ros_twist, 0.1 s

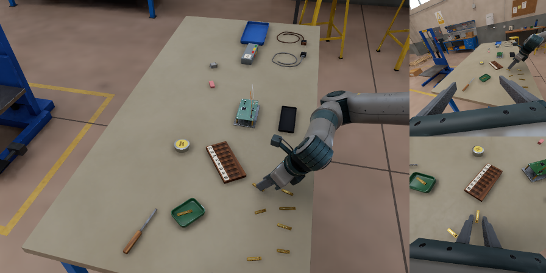R 573 -161 39, 46 -21 -87, -41 -91 0, 26. L 656 308 263, 43 -83 -36, -89 -45 -4, 128. Camera 497 525 872, 27 -68 -68, -94 -33 -4

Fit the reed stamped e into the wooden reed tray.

right_twist: {linear: {x: 0.017, y: -0.003, z: -0.045}, angular: {x: 0.00, y: 0.00, z: 0.00}}
right_gripper: {position: 0.026}
left_twist: {linear: {x: 0.000, y: 0.000, z: 0.000}, angular: {x: 0.00, y: 0.00, z: 0.00}}
left_gripper: {position: 0.128}
